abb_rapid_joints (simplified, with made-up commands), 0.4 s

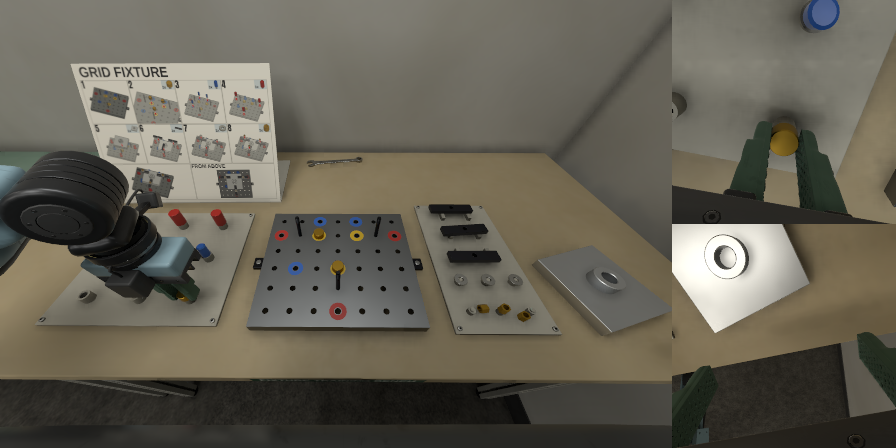R joints 69 116 -31 117 113 -89 12, 322 -522 135, -1 1 -100, 0 -100 -1, 110. L joints 138 63 -104 134 96 -85 70, 381 256 30, 0 0 -100, -1 -100 0, 21. Torso joints 342. Base. Head 0 48. Camera 214 0 384, 67 0 -74, 0 -100 0
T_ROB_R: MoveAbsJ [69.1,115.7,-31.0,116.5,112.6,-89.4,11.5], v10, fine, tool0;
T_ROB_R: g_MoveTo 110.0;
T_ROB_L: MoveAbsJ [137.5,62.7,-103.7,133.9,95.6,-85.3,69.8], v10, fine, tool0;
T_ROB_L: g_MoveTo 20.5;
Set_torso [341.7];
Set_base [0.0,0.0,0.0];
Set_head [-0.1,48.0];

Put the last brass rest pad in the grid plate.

T_ROB_L: MoveAbsJ [142.1,62.1,-98.7,132.3,103.3,-90.6,69.3], v150, fine, tool0;
T_ROB_L: g_MoveTo 11.5;
Set_base [0.0,-0.1,0.0];
Set_head [-0.3,48.0];
